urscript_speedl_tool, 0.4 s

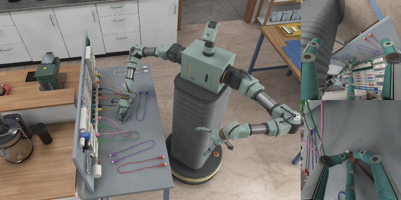R -272 1474 1147, -22 71 -67, 22 71 67, 15, tips 0 -13 146, 15 6 147, -15 6 147. L 276 1206 771, -41 85 34, -22 27 -94, 142, tips 0 82 147, 71 -41 147, -71 -41 147. Base. Camera 1491, -3 74 67, 100 4 0

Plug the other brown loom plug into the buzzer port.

speedl(in_tool([0.000, 0.000, 0.000, 0.00, 0.00, 0.00]), a=5) # right
rq_move(231) # right
set_thumb([0.000, 0.063, -0.036]) # right
set_index([-0.077, -0.044, -0.059]) # right
set_middle([0.077, -0.043, -0.059]) # right
speedl(in_tool([0.000, 0.000, 0.000, 0.00, 0.00, 0.00]), a=5) # left
rq_move(0) # left
set_thumb([0.000, 0.000, 0.000]) # left
set_index([0.000, 0.000, 0.000]) # left
set_middle([0.000, 0.000, 0.000]) # left
set_base([0.000, 0.000, 0.000])
